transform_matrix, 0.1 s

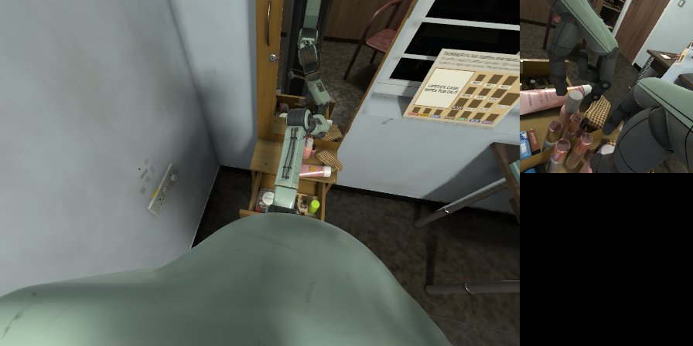R 758 -44 290, 20 8 -98, 66 -74 7, 17, tips 19 31 148, 20 82 150, 8 52 89, -13 48 79. Base. Camera 95 17 1005, 50 13 -86, 25 -97 0
matrix: 0.721 0.664 0.197 0.758 0.663 -0.744 0.084 -0.044 0.202 0.070 -0.977 0.290; gripper: 0.017; thumb: 0.019 0.031 0.148; index: 0.020 0.082 0.150; middle: 0.008 0.052 0.089; ring: -0.013 0.048 0.079
base: 0.000 0.000 0.000

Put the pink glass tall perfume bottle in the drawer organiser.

matrix: 0.543 0.826 0.149 0.750 0.828 -0.556 0.066 -0.044 0.137 0.088 -0.987 0.293; gripper: 0.012; thumb: 0.019 0.035 0.147; index: 0.020 0.078 0.149
